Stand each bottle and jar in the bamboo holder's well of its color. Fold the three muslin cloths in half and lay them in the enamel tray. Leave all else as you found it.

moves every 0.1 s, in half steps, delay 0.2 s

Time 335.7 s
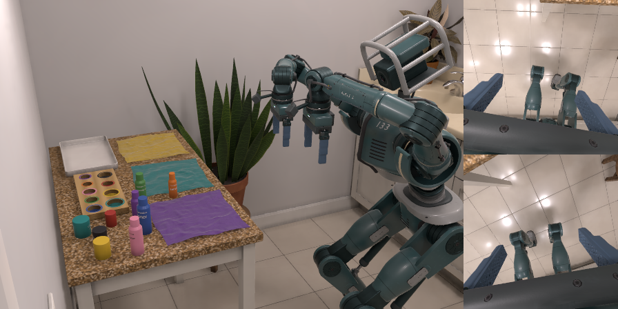C524 R539657628500600500482500598110e554614701 L558644567500600500482500598110e610601514

hold
R500496500 L500496500
R500484500e500484500 L500484500e500484500
R500470500e500468500 L500470500e500468500
R500456500e500458500 L500456500e500458500
R500448500e502454499 L500448500e501456502
R500448500e501454497 L500448500e501456502
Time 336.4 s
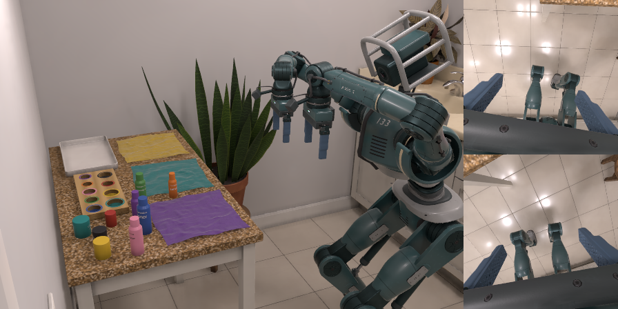C524 R539652628500600500482500598110e554610701 L558639567500600500482500598110e610598514

R500454500e500458500 L500456500e500458500
R500460500e500460500 L500460500e500458500
R500462500e500460500 L500462500e500458500
R500462500e500460500 L500462500e500460500
R500462500e500460500 L500460500e500460500
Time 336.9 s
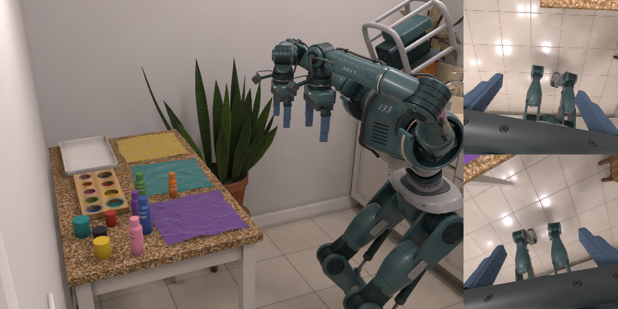C524 R538640629500600500482500598110e554599701 L558626567500600500482500598110e610586515

R500462500e500460500 L500462500e499460498
R500460500e500458500 L500460500e499458498
R500464500e498460501 L500464500e499460498
R500474500e498468501 L500474500e499466498
hold
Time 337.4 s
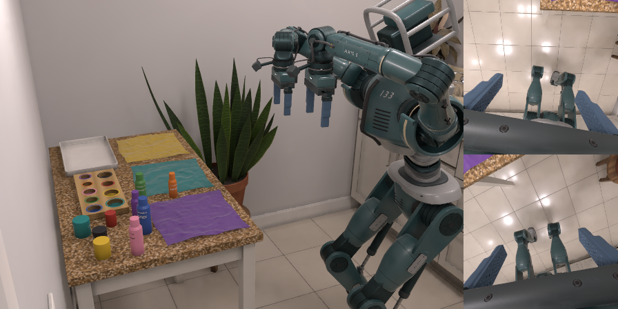C524 R539629628500600500482500598110e554588701 L558616567500600500482500598110e610576515

hold
hold
hold
hold
hold
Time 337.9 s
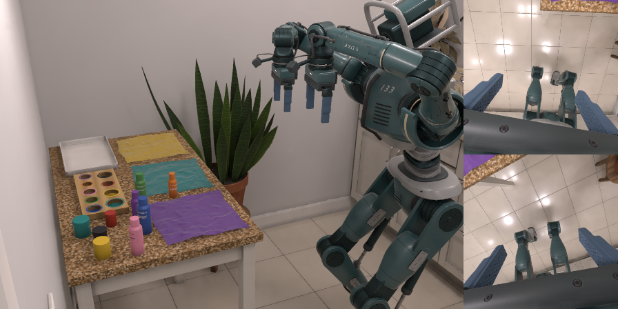C524 R538627629500600500482500598110e554584701 L558614567500600500482500598110e610571514

B504497500
B509493500
B516488500
B522484500
B528480500
B533476500
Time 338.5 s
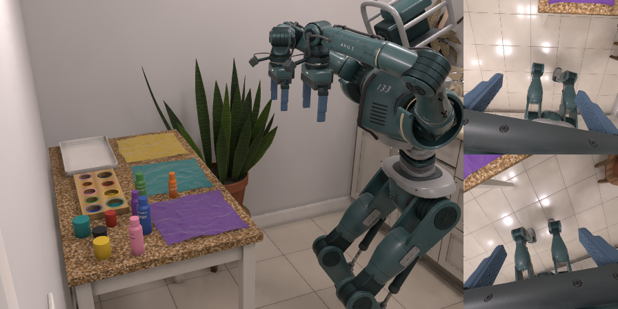C524 R535627630500600500482500598110e550584703 L554614569500600500482500598110e606571516

B538472500
B543469500
B546467500
B549465500
B551463500
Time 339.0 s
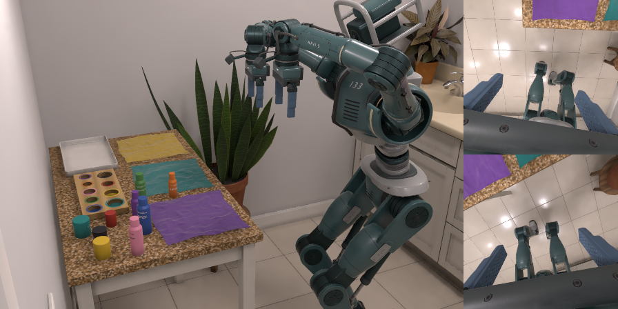C524 R514627640500600500482500598110e530584713 L533614579500600500482500598110e585571526

B552462501
B553461501
B553462500
B552462500
B550464500
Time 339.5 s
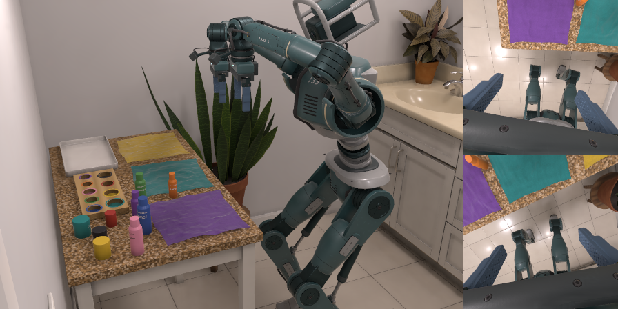C524 R484627654500600500481500598110e499584727 L503614593500600500482500598110e555571540

B547465500
B544468500
B540471500
B536474500
B530478500
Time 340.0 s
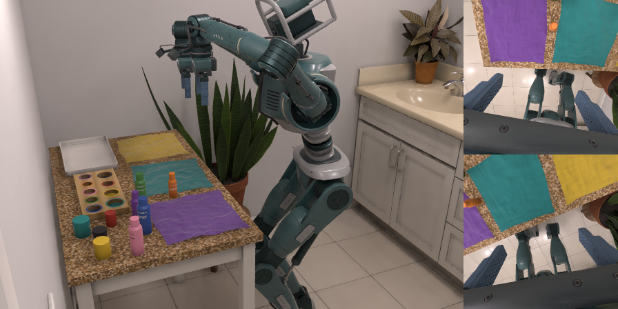C524 R454627668500600500481500598110e470584740 L474614607500600500482500598110e526571554

B525482500
B519486500
B513490500
B507495500
hold
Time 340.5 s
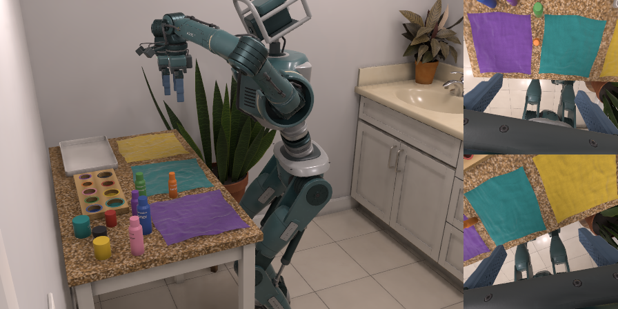C524 R437627676500600500481500598110e453584748 L456614615500600500482500598110e509571562

hold
hold
hold
hold
R500502500 L499504498
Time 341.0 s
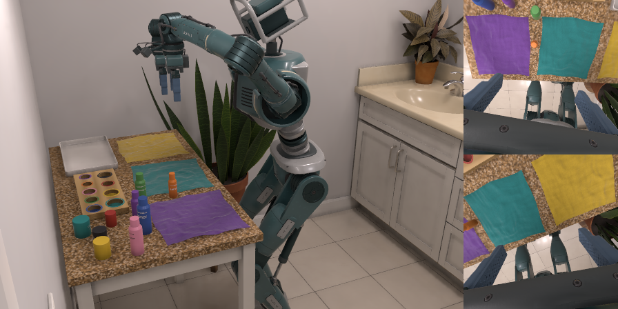C524 R436627677500600500481500598110e451584749 L455614615500600500482500598110e507571562

R501504502 L499508498
R502508506 L499516496
R501510508 L500524496501500502496
R502514510 L500534494499500503500
R504516511 L499540492498500505491
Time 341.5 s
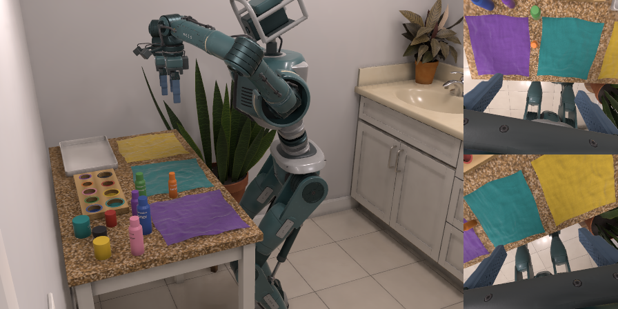C524 R436628677500600500481500598110e451584750 L454615615500600500482500598110e507572562

R505520513 L496544491498500507500
R504522516 L496550491500500511491
R504526516500498500500 L496556489499500513500e512518481
R504526518 L495560487496500517487e514516482
R505528519500496500500 L493562488495500521500
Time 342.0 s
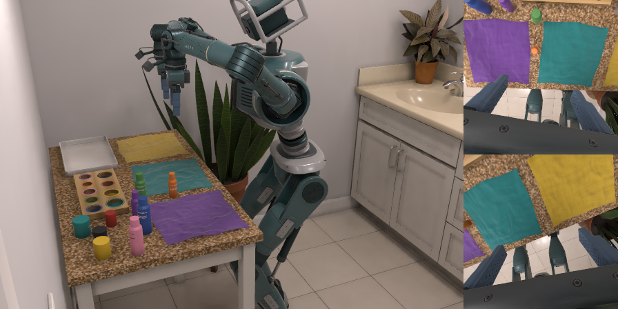C524 R436632680500600500481500598110e451587754 L454626613494600499482500598091e508577558

R506530521 L491566488496500523483
R506530521500496500500 L491568488495500526500
R506530521500494500500 L491570488493500528484
R506532521500494500500 L491570488494500530500e507524485
R506532521500496500500 L489570489496500529491
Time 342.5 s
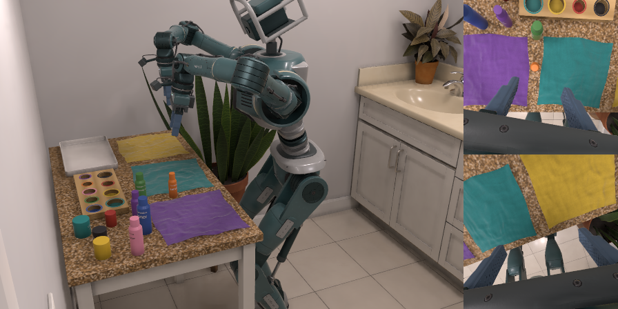C524 R438640686500600500478500598110e451591760 L452644610476597495482500598065e511583552

R506532521500496500500 L490568491495500527500
R504532522500494500500 L490570491495500526500e484546487
R506532521 L491568493494500524500e479564484
R505530519500496500500 L491566493495500521500e480568486
R505528519502496499500 L492562495496500518500e484568487
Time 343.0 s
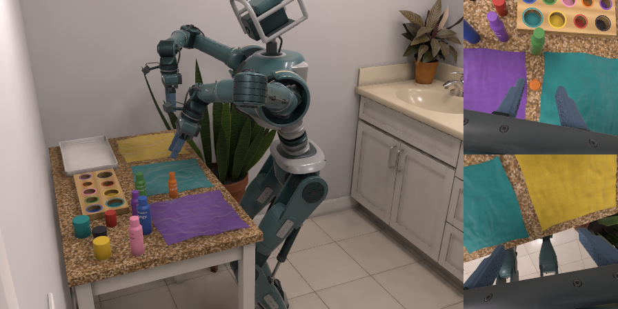C524 R439649691500600500473500596110e453596766 L450662607452587491482500598047e510592549

R504526518 L492560495497500514500e485562493
R504524516500498500500 L492556496
R504522516 L494552496500500504500e488544502
R504522516 L494546496499500503500e495544498
R505518513e508506514 L494542496
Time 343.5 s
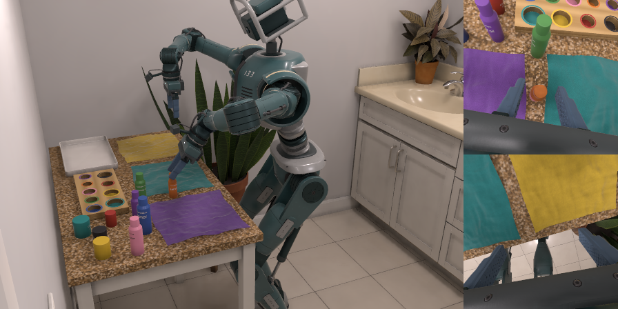C524 R441656696500600500471500596110e454600770 L448679606441580489482500598047e505608546

R504514509e505502509 L495536498
R501512508e505500507 L496528500
R500510506 L497520499
R501504504 L496510500
L498506501
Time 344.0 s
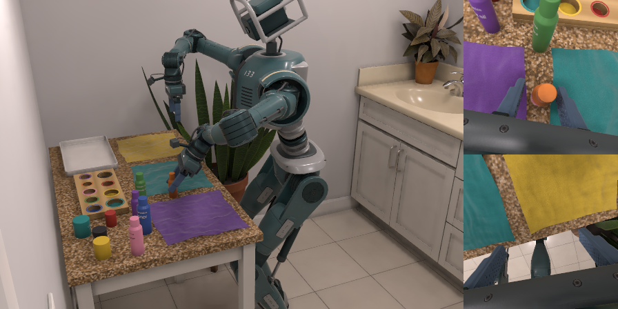C524 R442661699500600500471500596110e456601773 L446689606440579489482500598047e502616547

hold
hold
hold
L500498500500500500497
hold
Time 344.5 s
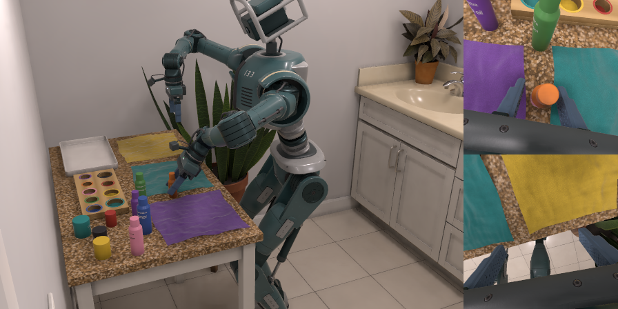C524 R442661700500600500471500596110e456602774 L446691606440579489482500598047e502617547

L500500500500500500497
hold
L500500500500500500497
hold
L500500500500500500497
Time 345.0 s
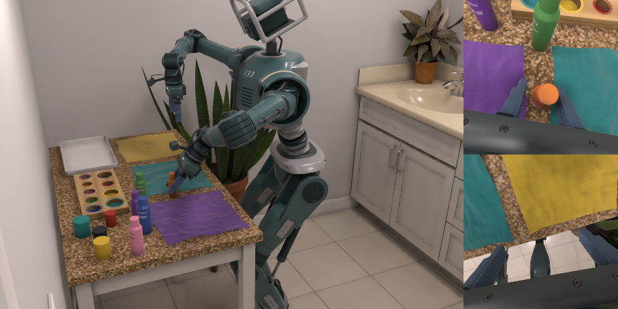C524 R442661700500600500471500596110e456602774 L446691606440579489482500598038e502616547

hold
L500500500500500500497
hold
L500500500500500500497
hold
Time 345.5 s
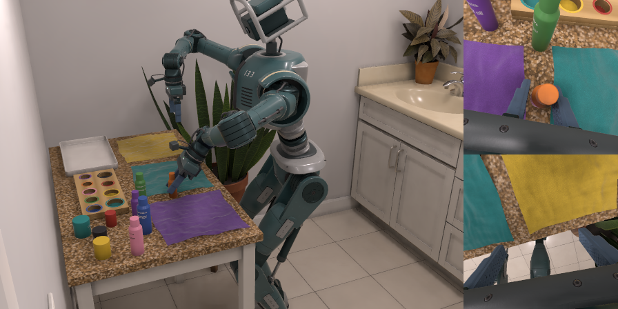C524 R442661700500600500471500596110e456602774 L446691606440579489482500598032e502616547

L500500500500500500497
hold
L500500500500500500497
hold
L500500500500500500497
hold
L500500500500500500497
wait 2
L500496500
L500492500
L500484500
L500478500
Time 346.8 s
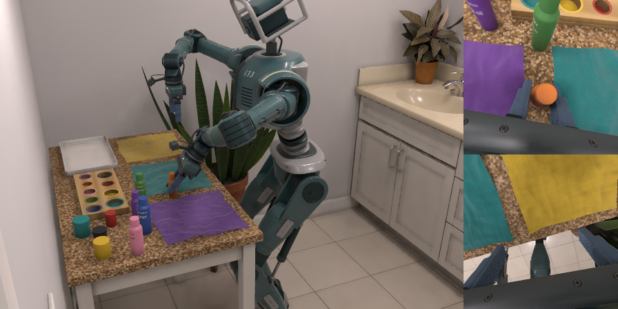C524 R442661700500600500471500596110e456602774 L446691606440579489482500598027e502616547

L494468500
L488464502
L476468505
L462474508
L450480508
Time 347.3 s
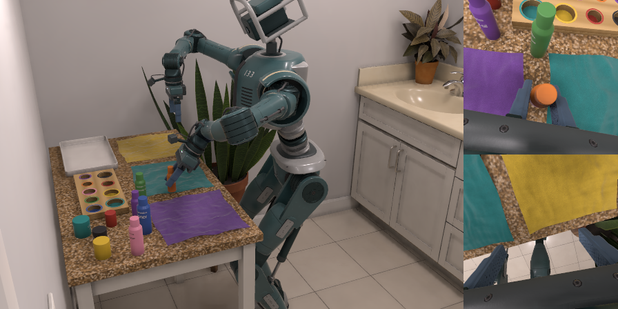C524 R442661700500600500471500596110e456602774 L445684606440579489482500598027e503613546

L441488509500502500500e470484518
L438492511e464484524
L436494511500504500500
L432494513
L430496512500506500500
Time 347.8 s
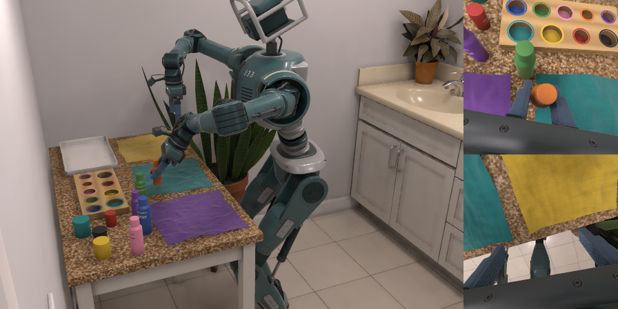C524 R442661700500600500471500596110e456602774 L432680608440579489483500598027e496609551

L428498512500506500500
L428500512500506500500e463496533
L427498515501506502500e465496532
L426496513501506502500e466498534
L428500512500506500500
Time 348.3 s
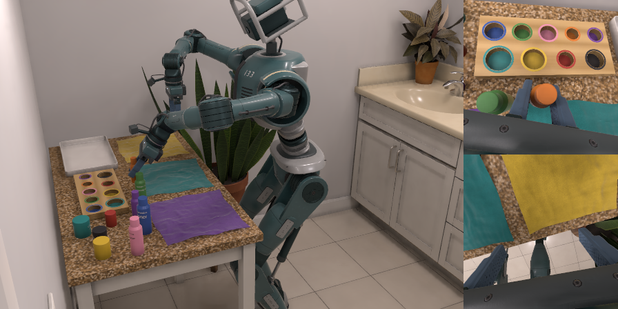C524 R442661700500600500471500596110e456602773 L413679612440579492487500599027e487609558

L430500512
L432500513500504500500
L434500512
L438502511
L440502510e471506543
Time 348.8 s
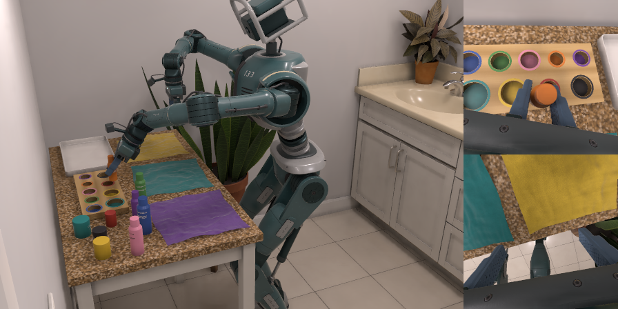C524 R442661700500600500471500596110e456602774 L393679615439579495492500600027e478610568

L446504510
L450502508
R500502500 L456506508
L462510506
L472512504
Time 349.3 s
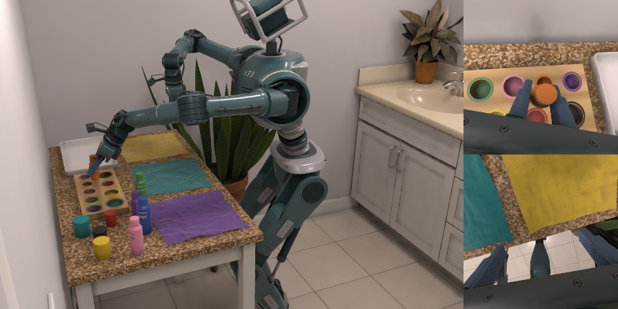C524 R442661700500600500471500596110e456601774 L378680618439579495492500600027e470613579

L482516503
L492514501
L498510501
hold
hold
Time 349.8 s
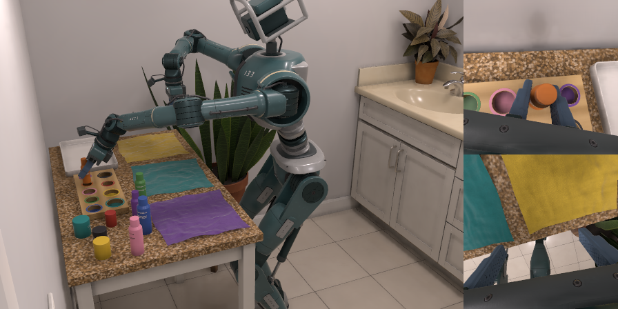C524 R442661700500600500471500596110e456602774 L371683619439579495492500600027e467618585

hold
L500500500
hold
L499502503
L498502505
hold
L500502500
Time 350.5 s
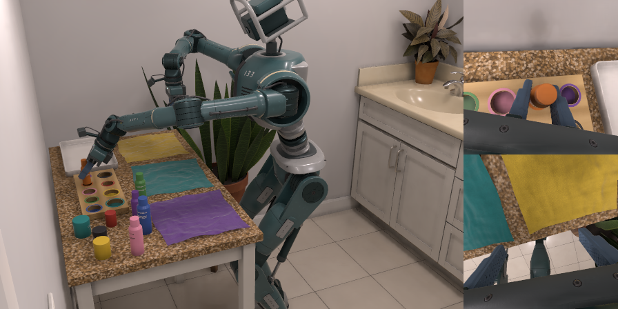C524 R442661700500600500471500596110e456602774 L371684620439579495492500600027e467618586

L500504500
L500504500
hold
L500502500
L500504500
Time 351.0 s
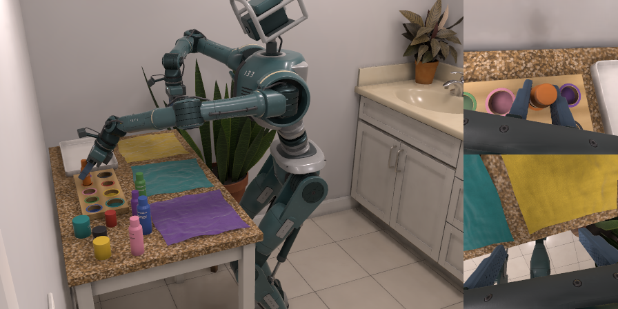C524 R442661700500600500471500596110e456602774 L371685620439579495492500600027e467619586

L500506500
L500506500
L500506500
L500506500
L501506502
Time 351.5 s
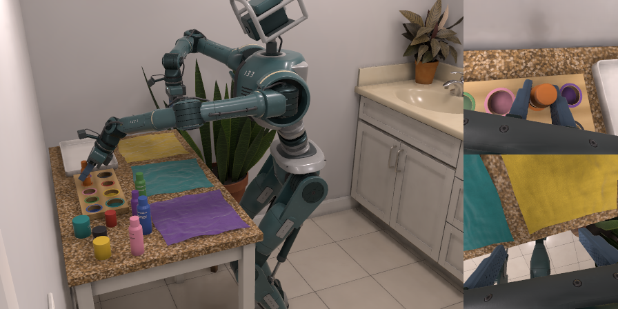C524 R442661700500600500471500596110e456602774 L371686620439579495492500600027e467619586

L501506502
L500508500
hold
L500504500
L500504500
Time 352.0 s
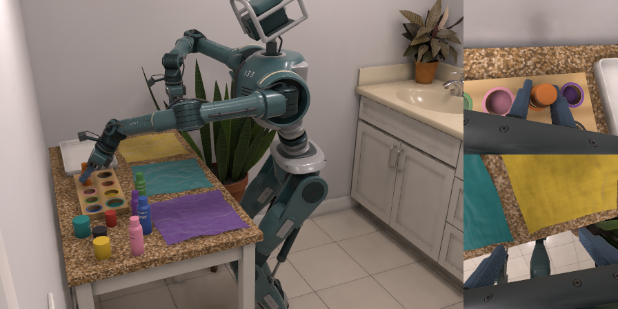C524 R442661700500600500471500596110e456602774 L371688620439579495492500600027e466621587

hold
L500502500
L500502500
hold
hold
L500504500500500500508
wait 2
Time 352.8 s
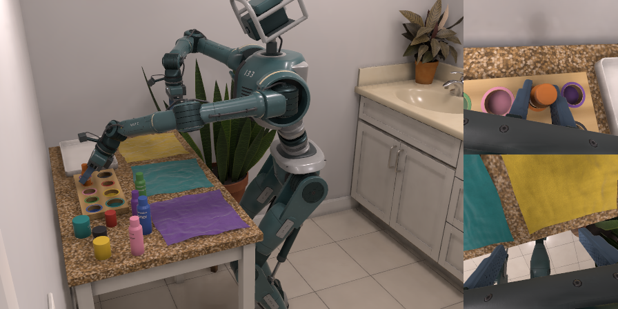C524 R442661700500600500471500596110e456602774 L371688620439579495492500600027e466621587

hold
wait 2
L502496499
L506492500
L509486501
L511482502
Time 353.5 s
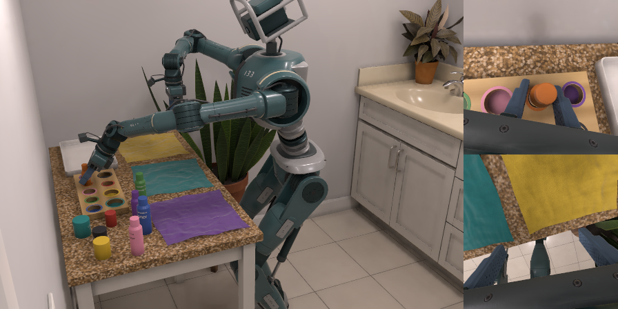C524 R442661700500600500471500596110e456602774 L371688620439579495492500600035e466621587

Re501500502 L516474503e507474485
L522470500e508468482
L524464502
L529460502
L532458501
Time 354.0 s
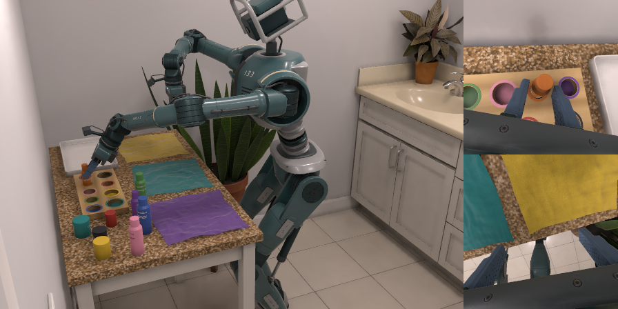C524 R442661700500600500471500596110e456602774 L375682620439579495492500600035e468616583

L536456499500500500503
L545462494500498500500
L555470488500496500504
L561478481502496499500e535470457
L566484477500496500503
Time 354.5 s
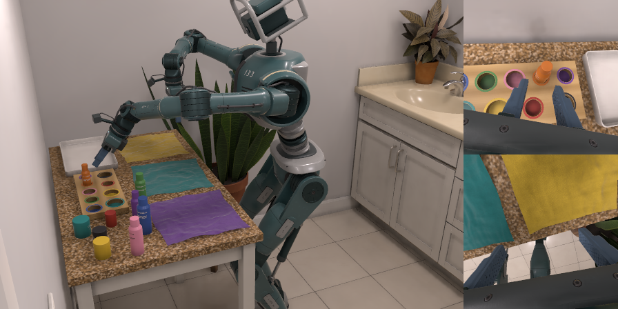C524 R442661700500600500471500596110e456601774 L386672619438579495491500600040e473608575

L570490476499494498500
L569494474499494498503
L570496471500494500500
L570498471500494500503
L570500471500494500500e545494462
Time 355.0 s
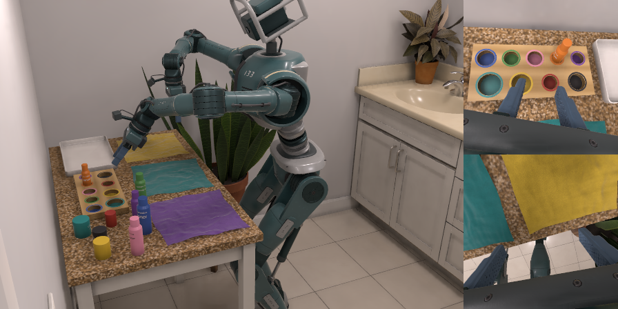C524 R442661700500600500471500596110e456602774 L404668613439579492487500599046e483603564

L570500471500494500500e548494463
L569504472499494498500e545502466
L566506471499494498503e547506465
L561516469e547512467
R500500500 L550524468500496500500e544514470
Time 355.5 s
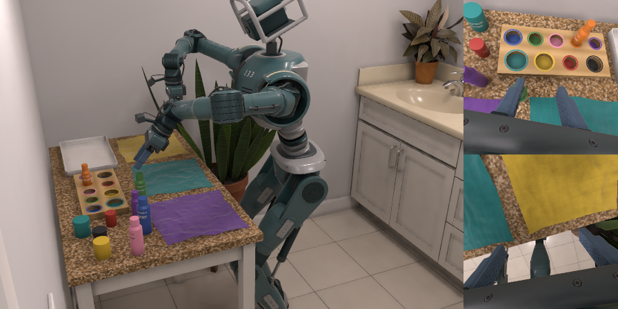C524 R442661700500600500471500596110e456602774 L422668605439579488482500598052e495603553

L522538474
L494546483
L477548489
L474544493
L474538495
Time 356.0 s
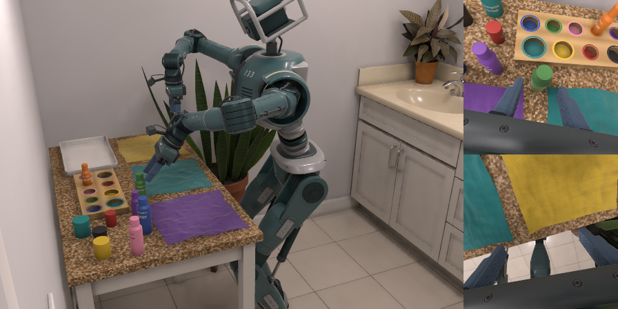C524 R442661700500600500471500596110e456602774 L429677599440579487479500598052e503607547

L477532496
L482526496
L485522495
L490514497
L496510500e493498505
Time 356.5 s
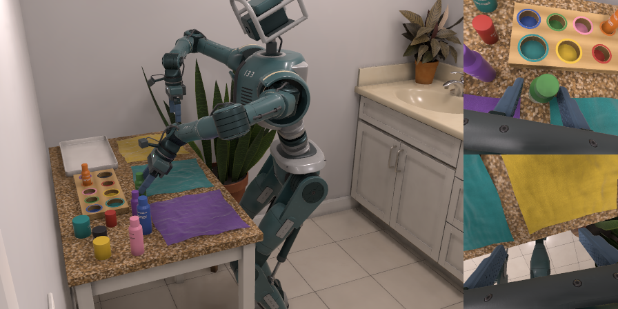C524 R442661700500600500471500596110e456602774 L423686598440579487479500598052e498612549

L497504499
hold
hold
hold
L500500500500498500497
hold
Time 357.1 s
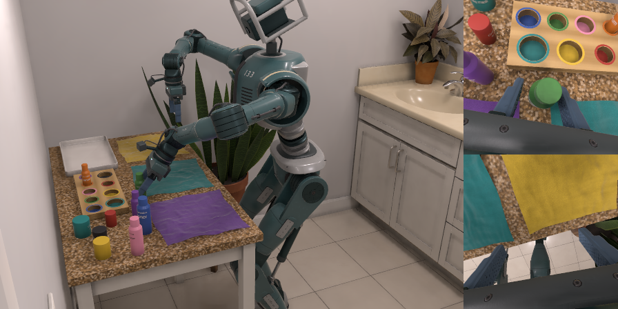C524 R442661700500600500471500596110e456602773 L422687597440579487479500598052e497612550

L500500500500500500497
hold
L500500500500500500497
hold
L501500502500500500497
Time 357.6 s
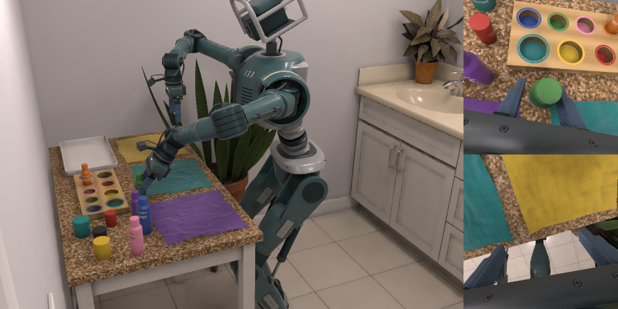C524 R442661700500600500471500596110e456602773 L422687597440579487479500598043e497612550

hold
L500500500500500500497
hold
L500500500500500500497
L500500500
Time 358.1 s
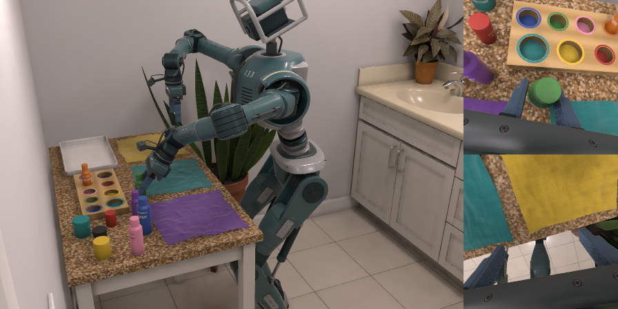C524 R442661700500600500471500596110e456602774 L422687597440579487479500598037e497612550

L500500500500500500497
hold
L500500500500500500497
hold
L500500500500500500497
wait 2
L500494500500500500497
L500484500
L498470501
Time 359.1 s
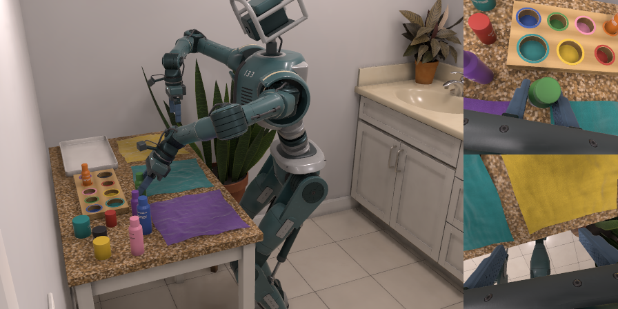C524 R442661700500600500471500596110e456602774 L422687597440579487479500598033e497612550

L496460500
L482456496
L464460494
L446470493500502500500e480480516
L433482491e472484521
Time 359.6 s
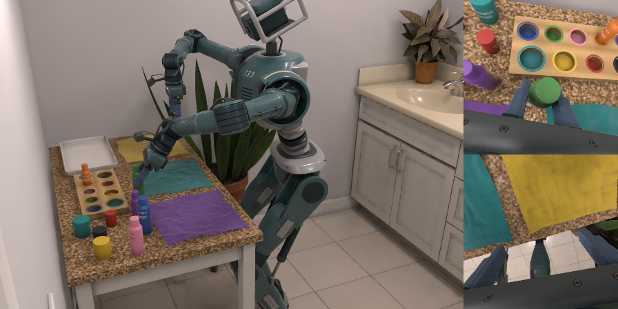C524 R442661700500600500471500596110e456602774 L420680597440579487479500598033e498609550

L426490490500504500500e465496526
L424496490e462500529
L425500488500504500500
L427500489
L434502489
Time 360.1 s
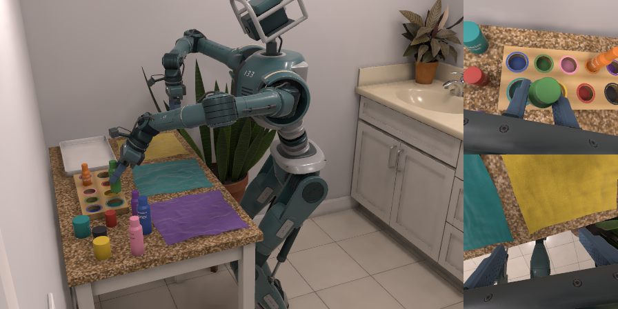C524 R442661700500600500471500596110e456602773 L400675594440579488481500598033e490606556

L439506491
L450512493
L464518494e477512524
L480518497e488510513
L493516498e494506507
